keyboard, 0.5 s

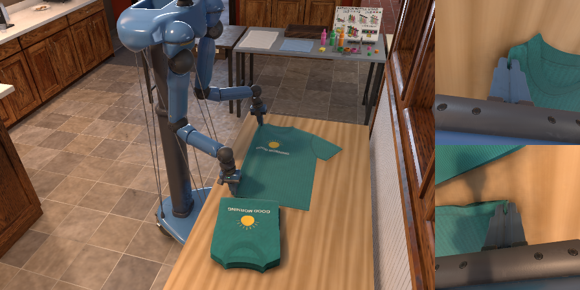R 29 1209 1289, 17 98 -6, -94 18 29, 4. L 218 1209 1898, 16 99 -5, 94 -17 -29, 4. Base. Camera 2034, -3 58 81, 100 4 0

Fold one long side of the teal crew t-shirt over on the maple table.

R> z12 L> z9
